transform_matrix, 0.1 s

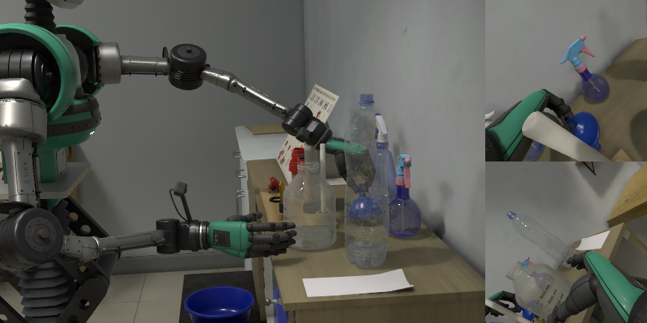R 482 -118 929, 87 49 0, 49 -87 0, 96, tips 15 -12 123, 21 106 124, 4 106 125, -12 107 121, -28 105 102. L 712 61 946, 24 -8 -97, -93 26 -25, 5, tips 15 -36 124, 25 -57 125, 7 -54 126, -10 -43 56, -22 -42 51. Base. Camera 363 -1371 1331, 5 98 -21, 100 -6 -5
right matrix: 0.000 0.489 0.873 0.482 0.000 -0.873 0.489 -0.118 1.000 0.000 0.000 0.929; gripper: 0.096; thumb: 0.015 -0.012 0.123; index: 0.021 0.106 0.124; middle: 0.004 0.106 0.125; ring: -0.012 0.107 0.121; little: -0.028 0.105 0.102
left matrix: -0.268 -0.933 0.242 0.712 -0.963 0.256 -0.080 0.061 0.013 -0.254 -0.967 0.946; gripper: 0.005; thumb: 0.015 -0.036 0.124; index: 0.025 -0.057 0.125; middle: 0.007 -0.054 0.126; ring: -0.010 -0.043 0.056; little: -0.022 -0.042 0.051
base: 0.000 0.000 0.000

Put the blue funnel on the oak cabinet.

right matrix: 0.000 0.489 0.873 0.482 0.001 -0.873 0.489 -0.118 1.000 0.000 0.000 0.929; thumb: 0.015 -0.013 0.123
left matrix: -0.267 -0.933 0.242 0.713 -0.964 0.255 -0.080 0.061 0.013 -0.254 -0.967 0.946; gripper: 0.000; thumb: 0.017 -0.049 0.120; index: 0.022 -0.047 0.121; middle: 0.007 -0.052 0.125; ring: -0.010 -0.043 0.055; little: -0.021 -0.042 0.051
